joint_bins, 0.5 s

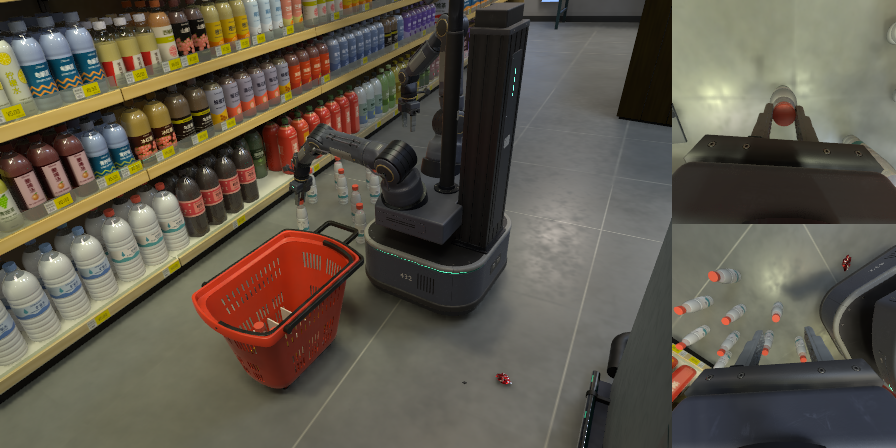R joints -56 12 -82 121 -9 48 101, 321 -340 482, 0 -1 -100, -87 50 0, 58. L joints -6 91 7 40 -41 46 32, 673 46 194, 21 0 -98, 0 -100 0, 30. Torso joints 31. Base. Camera -654 1373 1198, 55 -65 -52, -79 -61 -8

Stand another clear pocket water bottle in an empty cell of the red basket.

129 128 128 128 128 128 128 134 117 65 119 201 125 127 188 56 128 128 128 128
